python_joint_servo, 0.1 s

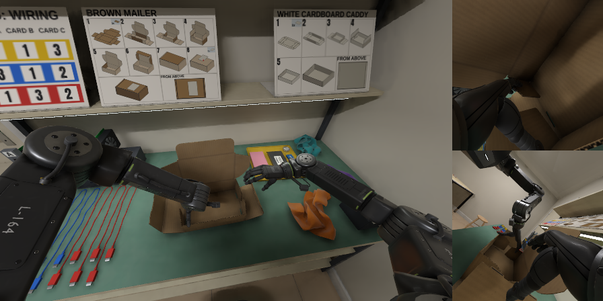R joints 39 55 -50 85 141 -66 -92, 477 -180 141, 1 62 -78, 1 78 62, 81, tips 13 -9 103, 18 88 105, 3 89 105, -11 88 102, -24 87 86. L joints 100 12 -134 107 62 -75 108, 454 100 61, -20 33 -92, -97 -19 14, 81, tips 12 31 89, 20 -108 92, 3 -109 92, -11 -110 89, -25 -104 72. Torso joints 750. Base. Head -8 40. Camera 137 -13 629, 75 -11 -65, -14 -99 0
right.servo_j([0.683, 0.955, -0.879, 1.485, 2.458, -1.149, -1.598])
right.gripper.move(0.081)
right.move_thumb(0.013, -0.009, 0.103)
right.move_index(0.018, 0.088, 0.105)
right.move_middle(0.003, 0.089, 0.105)
right.move_ring(-0.011, 0.088, 0.102)
right.move_little(-0.024, 0.087, 0.086)
left.servo_j([1.738, 0.203, -2.332, 1.875, 1.080, -1.311, 1.889])
left.gripper.move(0.081)
left.move_thumb(0.012, 0.031, 0.089)
left.move_index(0.020, -0.108, 0.092)
left.move_middle(0.003, -0.109, 0.092)
left.move_ring(-0.011, -0.110, 0.089)
left.move_little(-0.025, -0.104, 0.072)
torso.move(0.750)
base.move(0.000, 0.000, 0.000)
head.move(-0.145, 0.704)

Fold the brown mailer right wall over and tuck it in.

right.servo_j([0.612, 0.895, -0.841, 1.305, 2.596, -1.273, -1.781])
right.move_thumb(0.013, -0.010, 0.103)
right.move_index(0.018, 0.087, 0.105)
right.move_middle(0.003, 0.089, 0.106)
right.move_ring(-0.011, 0.089, 0.102)
right.move_little(-0.024, 0.088, 0.086)
left.servo_j([1.734, 0.191, -2.339, 1.872, 1.074, -1.323, 1.897])
left.move_thumb(0.016, 0.025, 0.093)
left.move_index(-0.001, -0.098, 0.093)
left.move_middle(0.023, -0.107, 0.090)
left.move_little(-0.025, -0.104, 0.071)
